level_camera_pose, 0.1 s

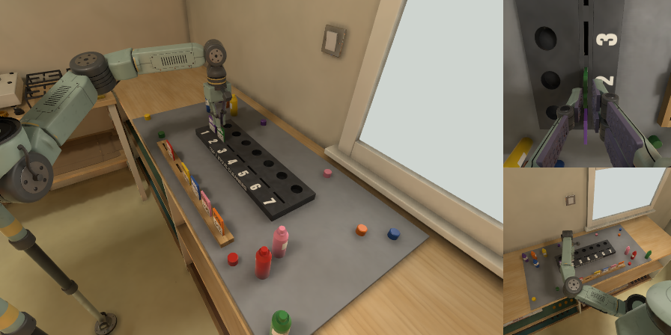R -111 484 858, 0 100 0, -84 0 -54, 13. Base. Camera 606, 1 64 77, 100 -2 0
R472621464500600500416500446013 B500500500

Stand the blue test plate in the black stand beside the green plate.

R471618456500600500416500446020
